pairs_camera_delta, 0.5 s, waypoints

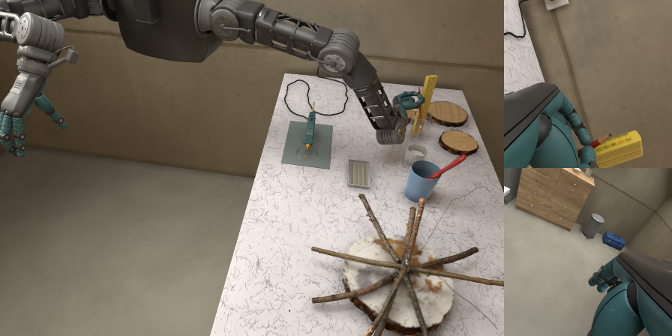R -474 -68 840, 5 78 62, -46 57 -68, 96, tips 15 -12 123, 21 106 124, 4 106 125, -13 107 122. L 594 -259 1316, 90 -44 6, 29 49 -82, 0, tips 18 -36 106, 19 -53 107, 6 -44 67, -10 -41 59. Base. Camera 870, 0 -74 -67

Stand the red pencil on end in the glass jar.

R: thumb thumb_x=+0 thumb_y=+0 thumb_z=+0 | L: position x=+11 y=+29 z=+21 rotation rx=+0.0 ry=+0.1 rz=+0.2 thumb thumb_x=+0 thumb_y=-3 thumb_z=-1 index index_x=+1 index_y=+4 index_z=-2 middle middle_x=+0 middle_y=-1 middle_z=+0 ring ring_x=+0 ring_y=+0 ring_z=+0
